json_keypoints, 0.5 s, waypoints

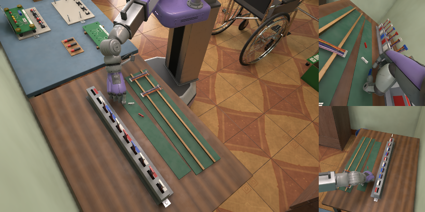R 501 507 811, 2 4 -100, 19 98 4, 11, tips 18 26 104, 18 68 105, 6 35 85, -8 30 73, -18 32 65. Base. Camera 651 1084 1593, -30 -50 -81, -90 43 7
{"arm": {"points": [498.4, 502.6, 930.8, 497.7, 491.8, 810.3, 503.3, 521.8, 811.5], "thumb": [17.9, 26.3, 104.1], "index": [17.5, 68.5, 105.0], "middle": [6.3, 35.4, 84.7], "ring": [-8.4, 30.1, 73.5], "little": [-17.9, 31.6, 65.0]}, "base": [0.0, 0.0, 0.000]}

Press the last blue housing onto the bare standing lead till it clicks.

{"arm": {"points": [499.0, 502.5, 947.7, 498.2, 491.6, 827.2, 503.9, 521.8, 828.4], "thumb": [17.9, 25.8, 104.2], "index": [17.4, 68.4, 104.9], "middle": [6.2, 36.4, 86.7], "ring": [-8.3, 31.3, 78.4], "little": [-18.0, 32.0, 70.8]}, "base": [0.0, 0.2, 0.000]}
